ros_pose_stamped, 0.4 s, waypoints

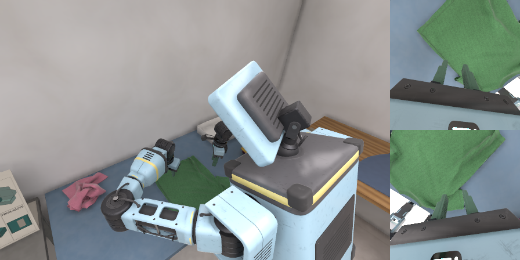R 444 -69 151, 10 11 -99, 78 -62 1, 35. L 516 168 149, 17 -16 -97, -84 -53 -6, 35. Base. Camera -112 508 911, 64 -51 -57, -61 -79 2
right_pose: {position: {x: 0.4443, y: -0.0688, z: 0.1510}, orientation: {x: -0.898, y: -0.434, z: -0.068, w: 0.026}}
right_gripper: {position: 0.0354}
left_pose: {position: {x: 0.5158, y: 0.1679, z: 0.1494}, orientation: {x: 0.868, y: -0.481, z: 0.115, w: 0.028}}
left_gripper: {position: 0.0347}
base: {forward: 0.0000, left: 0.0000, turn_left: 0.000}

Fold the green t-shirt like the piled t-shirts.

right_pose: {position: {x: 0.4268, y: 0.0113, z: 0.1259}, orientation: {x: -0.971, y: -0.230, z: -0.044, w: 0.039}}
right_gripper: {position: 0.0334}
left_pose: {position: {x: 0.5636, y: 0.1801, z: 0.1252}, orientation: {x: 0.935, y: -0.329, z: 0.128, w: 0.044}}
left_gripper: {position: 0.0377}
base: {forward: -0.0001, left: 0.0002, turn_left: 0.000}
